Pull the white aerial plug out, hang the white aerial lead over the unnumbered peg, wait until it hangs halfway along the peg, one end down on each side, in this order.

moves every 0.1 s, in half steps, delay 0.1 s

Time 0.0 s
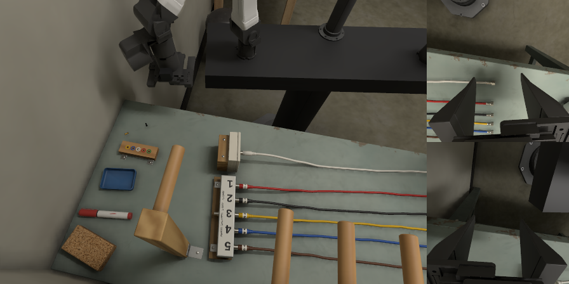C563 R471659395499600501600501496075 L678659327499600500600501495075

hold
R504496496498496502500
R513492489498490506496
R527484477496482510500
R540474464491474514500
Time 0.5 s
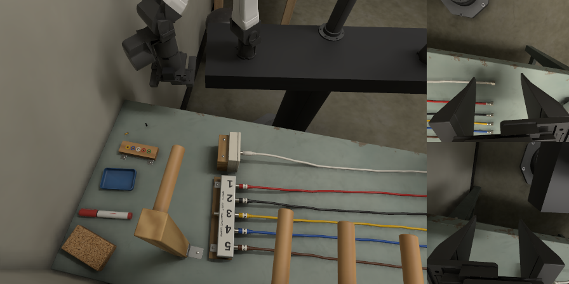C563 R473658393497600499600503500071 L678659327499600500600501495075

R548466458489470518500
R548466458489468520495
R548468460491466520500
R548468460491466520500
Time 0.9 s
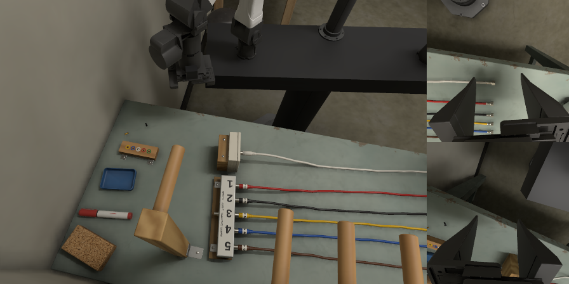C563 R482652385487599490597515520066 L678659327499600500600501495075

R548468458491466520500
R546472456489468520495
R546476452489466522500
R544480454489468522500
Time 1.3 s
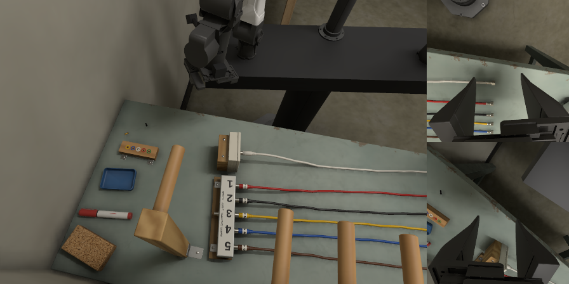C563 R492646377478596480587528540061 L678659327499600500600501495075

R546484452489466520500
R546488448489466520495
R548492448489466520500
R548498448489466520500
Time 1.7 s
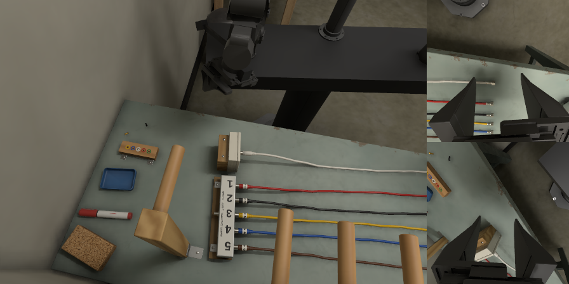C563 R502643367472590468572542556056 L678659327499600500600501495075

R548502448489466520500
R549506444489464520495
R551512442489464520500
R553520442491464520500
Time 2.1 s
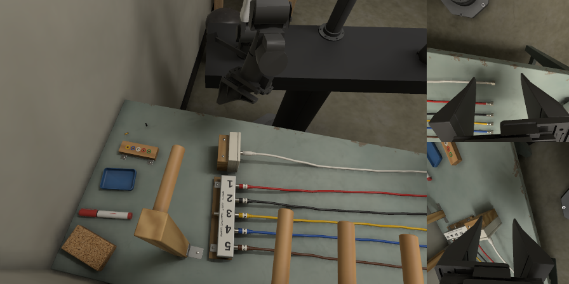C563 R512643357470583454552555566051 L678659327499600500600501495075

R551522442491466518500
R553522440491464518495
R551520442489464520500
R549522444491466520500
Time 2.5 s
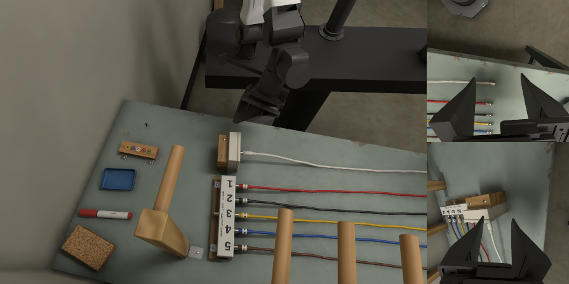C563 R522647345472576442528565571046 L678659327499600500600501495075

R542520452491470518500
R534514463493478514500
R521508479498486508500
R508506490500492504500
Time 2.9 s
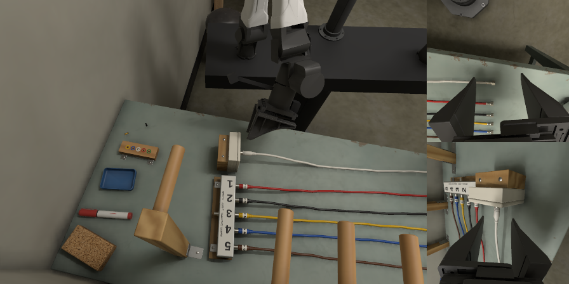C563 R530650336476570432509571570046 L678659327499600500600501495075

hold
hold
R502504500500500500496
R502512494496498500500
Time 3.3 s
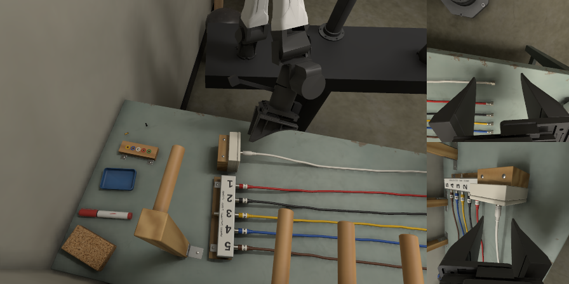C563 R530651336476569432507571570046 L678659327499600500600501495075

R501524488490496502495
R501538478488494501500
R497544472486496499497
R493538468490498500500
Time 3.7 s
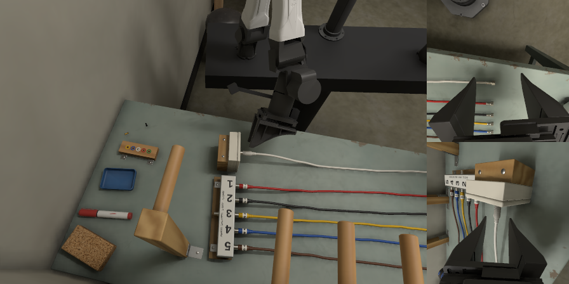C563 R530656333478565427505575565035 L678659327499600500600501495075

R491530470
R493522476
R495518482
R498512490
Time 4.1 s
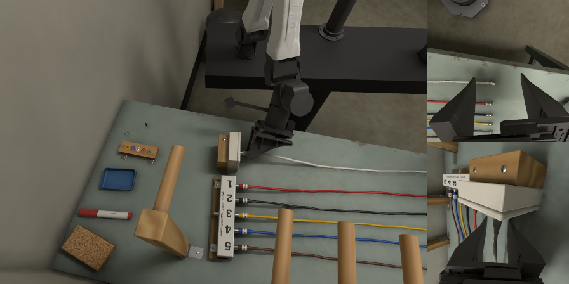C563 R529661327478562424504578562035 L678659327499600500600501495075

hold
hold
R498502500500500500465
hold
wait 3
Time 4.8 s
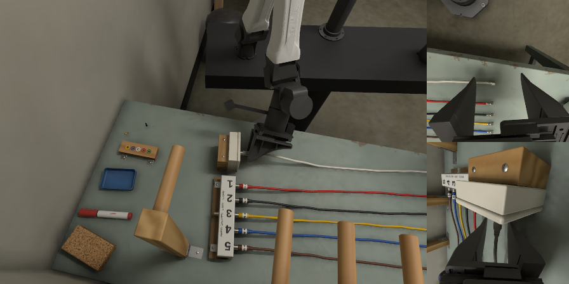C563 R529662326478562424504578562035 L678659327499600500600501495075

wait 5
R512502497500494496500
R526500491498488492500
R547498484497480486500
R573494477495472480500
R600492468491462472500
R622490459490452465500
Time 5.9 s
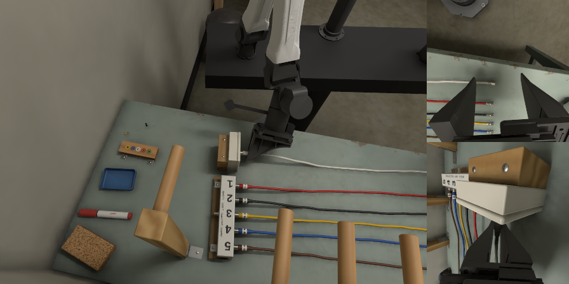C563 R531662326480561423504579562011 L678659327499600500600501495075

R636486456490446462500
R644484452488442459500
R646484452488442459500
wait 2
R662478449486436455500
R681474446486428451500
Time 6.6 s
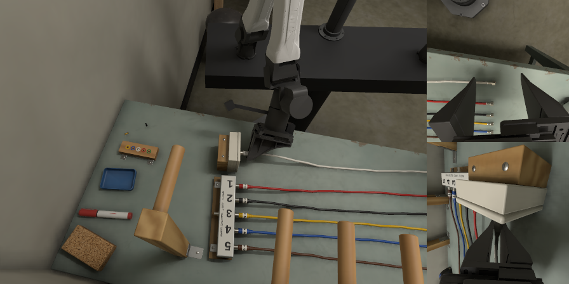C563 R531662325482561423504579562011 L678659327499600500600501495075

R681474446486428449500
hold
hold
R530492493
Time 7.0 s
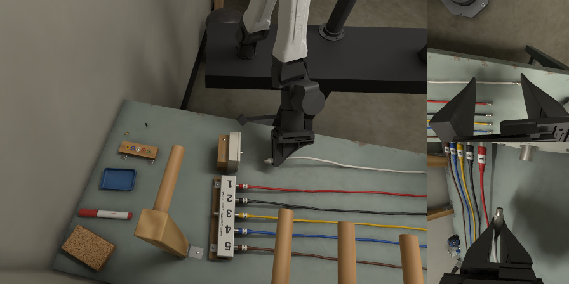C563 R551659319513558419503581559011 L678659327499600500600501495075

hold
R514492495496494496500
R504478490494496498500
R493460486492500500500
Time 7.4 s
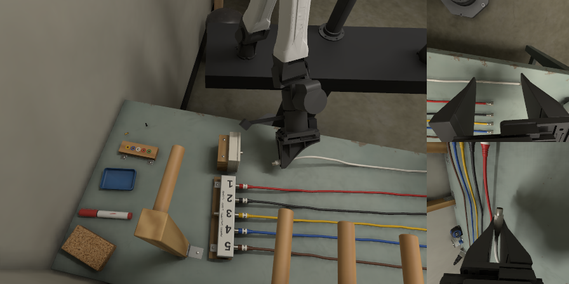C563 R553659319518557420503581558011 L678659327499600500600501495075

R477430479488502499500
R459404472484506501500
R447390468482508503500
R445386468482510505500
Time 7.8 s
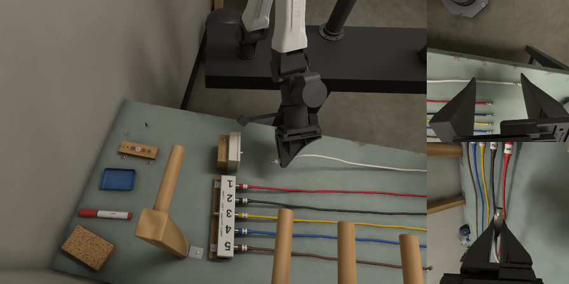C563 R549648316516552416503584553011 L678659327499600500600501495075

R445386468482510505500
R445384468482510503500
R443386467482510503500
R441386467480510505500
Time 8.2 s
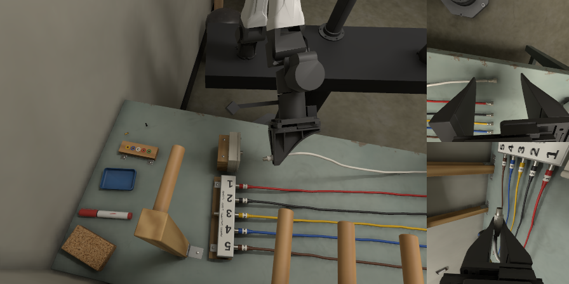C563 R538627310509544411503590544011 L678659327499600500600501495075

R440388463480510505500
R436390457482510503500
R436392451482510503500
R434398445484508505500
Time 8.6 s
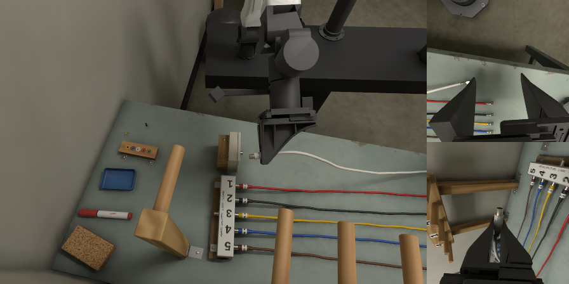C563 R526607302502533406502594534011 L678659327499600500600501495075

R432408443486508505500
R429412441486510503500
R427410439486510503500
R427412439486508505500
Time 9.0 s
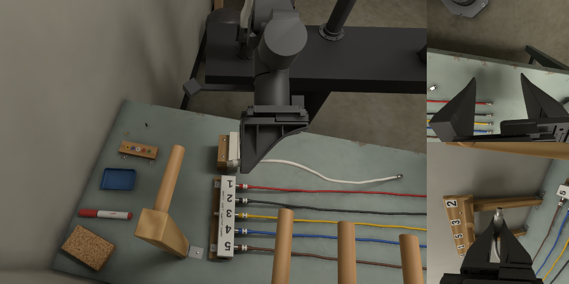C563 R513589291496523403501597523011 L678659327499600500600501495075

R436422447488508503500
R452440458490506504500
R471462475494504502500
R485484487
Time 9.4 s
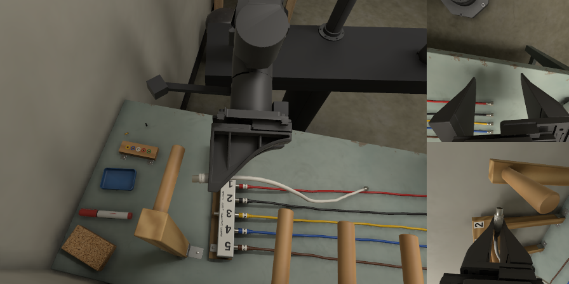C563 R501574281490515402499599515011 L678659327499600500600501495075

hold
hold
hold
hold
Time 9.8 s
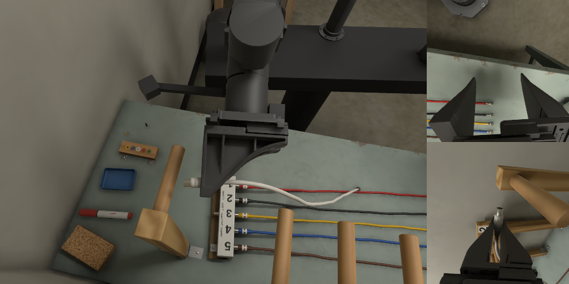C563 R499572279490514402499599514011 L678659327499600500600501495075

hold
hold
hold
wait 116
R476486499498502498500
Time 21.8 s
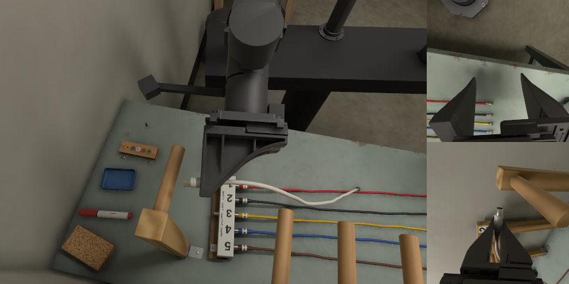C563 R499572279490514402499599514011 L678659327499600500600501495075

R448474498494504496500
R416462498490506492500
R394460499488508489500
R378472499489508481500
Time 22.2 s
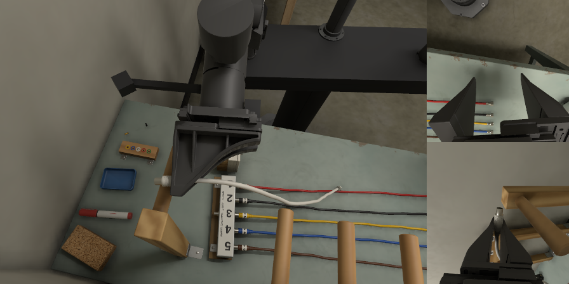C563 R488568279487511401503599511011 L678659327499600500600501495075

R378490499489506473500
R396516499492502466500
R416536498496500460500
R432550497498498458500
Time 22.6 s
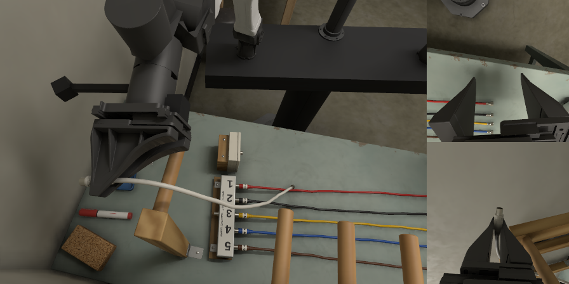C563 R466569279486508401522597505011 L678659327499600500600501495075

R442556497498498458500
R450568500498498458500
R452574502498500458500
R454586504498500460500
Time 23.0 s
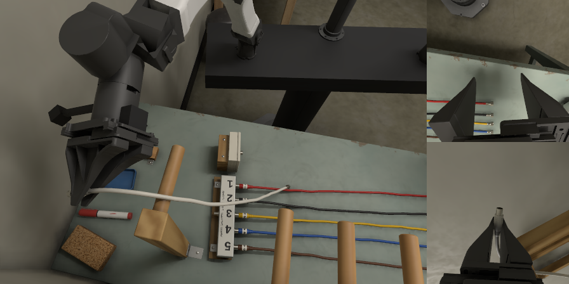C563 R456581278491511401549587505011 L678659327499600500600501495075

R456598506498502460500
R458612510498504458500
R461620516498508458500
R467626523500512462500
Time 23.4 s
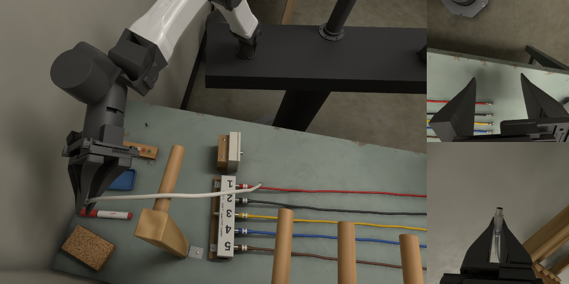C563 R449599279494510401571571503011 L678659327499600500600501495075

R475626529500516464500
R484620537497520468500
R492608548497526474500
R496584556499534480500
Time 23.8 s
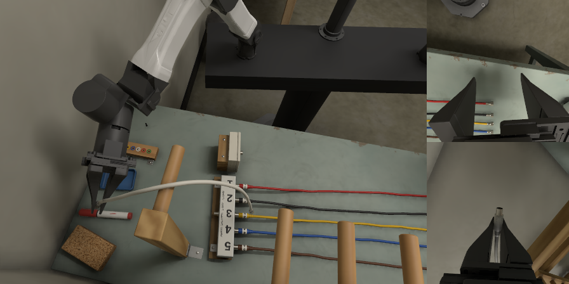C563 R446621285487510401584553494011 L678659327499600500600501495075

R499560562499538484500
R498532556496534490500
R502514542496526494500
R503502522
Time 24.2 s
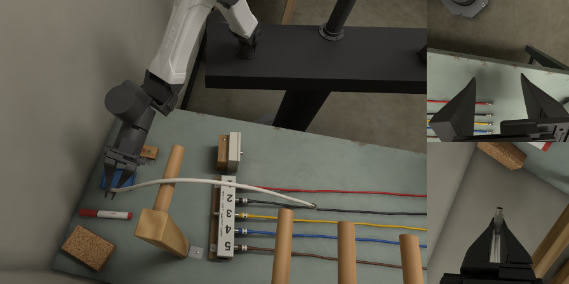C563 R445632295466510407586545474011 L678659327499600500600501495075

hold
hold
hold
hold
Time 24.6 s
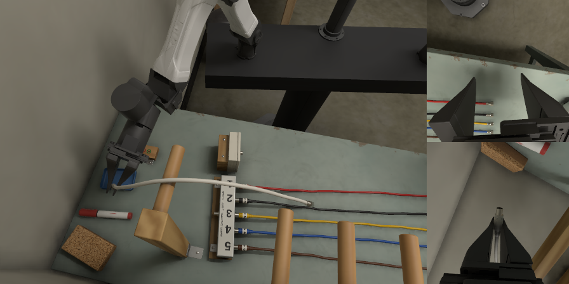C563 R446632297463510408585544471011 L678659327499600500600501495075

R502498502
hold
hold
hold
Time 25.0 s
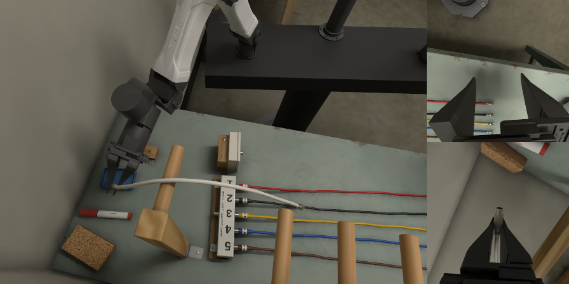C563 R446633297463510408585544471011 L678659327499600500600501495075

hold
hold
hold
hold
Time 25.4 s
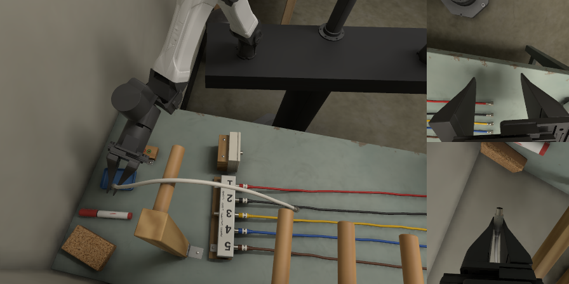C563 R446633297463510408585544471011 L678659327499600500600501495075

hold
hold
R502496500500502500530
hold
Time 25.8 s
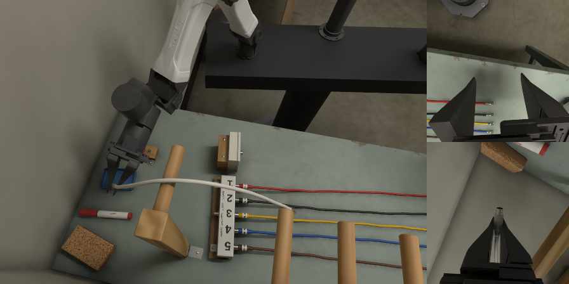C563 R446633297463510408585544471011 L678659327499600500600501495075

hold
hold
R504496508500500500505
R509494520
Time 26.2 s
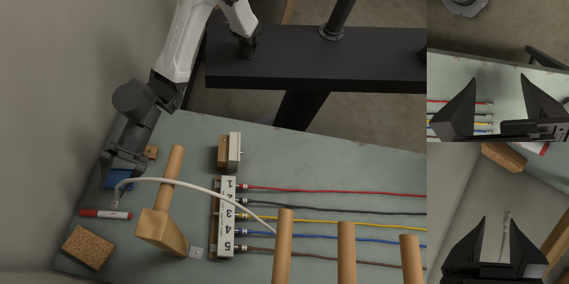C563 R445633297462511408585544470046 L678659327499600500600501495075

R522490539498500500512
R529486563498500500500
R534486582498500500512
R536486590
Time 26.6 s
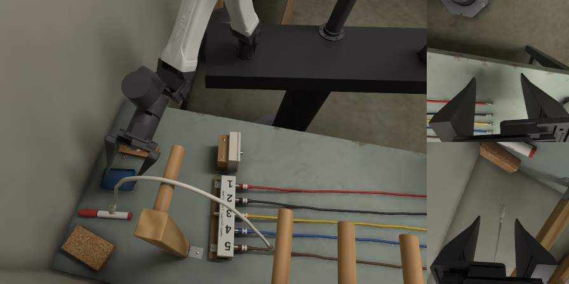C563 R450631306462511408585543470068 L678659327499600500600501495075

R534490582500500502505
R527492563
R518494539
R509494520
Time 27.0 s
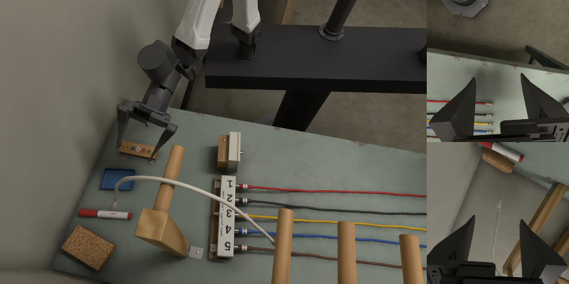C563 R456630320462511408585544471075 L678659327499600500600501495075

hold
hold
hold
hold
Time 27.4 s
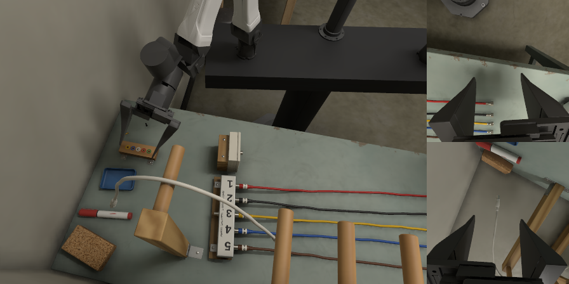C563 R457630322462512408585544471075 L678659327499600500600501495075

hold
hold
hold
hold
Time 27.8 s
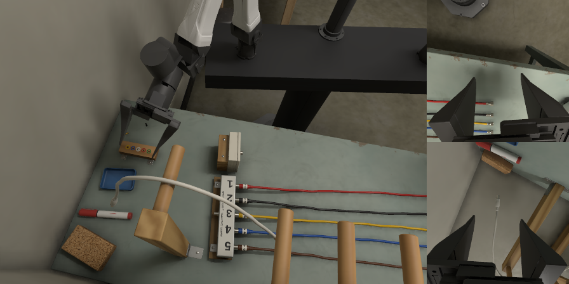C563 R457631322462512408585544471075 L678659327499600500600501495075

hold
hold
hold
hold
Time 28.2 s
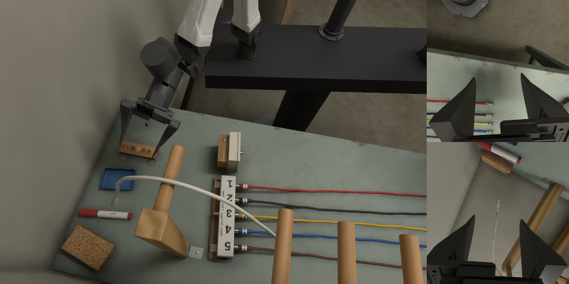C563 R457631322462512408585544471075 L678659327499600500600501495075

hold
hold
hold
hold
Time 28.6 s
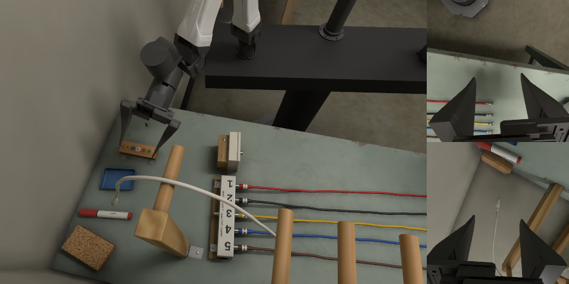C563 R457631322462512408585544471075 L678659327499600500600501495075

hold
hold
hold
hold
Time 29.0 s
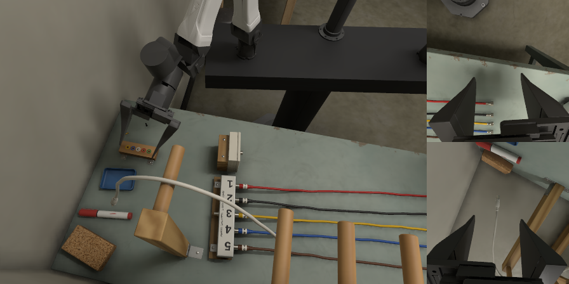C563 R457631322462512408585544471075 L678659327499600500600501495075

hold
hold
hold
hold
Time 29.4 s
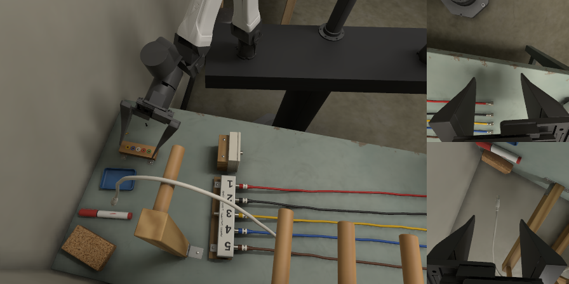C563 R457631322462512408585544471075 L678659327499600500600501495075

hold
hold
hold
hold
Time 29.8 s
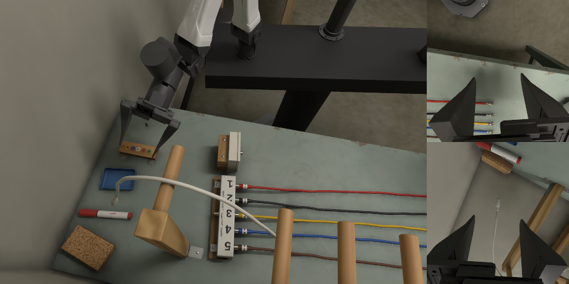C563 R457631322462512408585544471075 L678659327499600500600501495075

hold
hold
hold
hold
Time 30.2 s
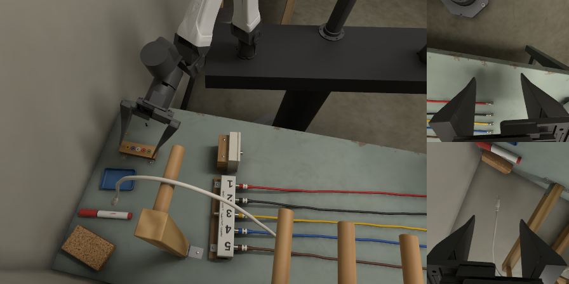C563 R457631322462512408585544471075 L678659327499600500600501495075

done
